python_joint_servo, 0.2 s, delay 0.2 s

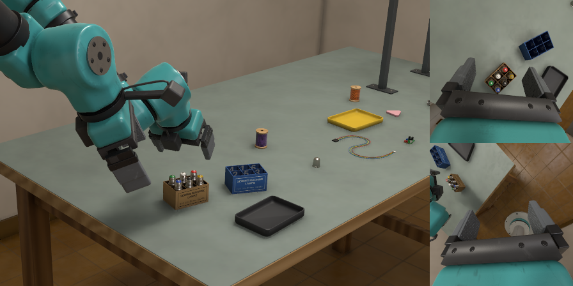R joints -3 10 131 -47 17 -120, 535 -286 246, 46 12 -88, -27 -93 -26, 94. L joints -24 58 90 -75 55 -56, 753 16 114, 44 43 -79, 71 -71 1, 91. Camera 214 -1195 675, 41 83 -39, 90 -43 4
right.servo_j([-0.059, 0.175, 2.282, -0.815, 0.305, -2.089])
right.gripper.move(0.094)
left.servo_j([-0.427, 1.011, 1.573, -1.306, 0.964, -0.985])
left.gripper.move(0.091)

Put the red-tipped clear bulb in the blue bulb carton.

left.servo_j([-0.409, 1.086, 1.409, -1.111, 0.985, -1.083])
left.gripper.move(0.033)
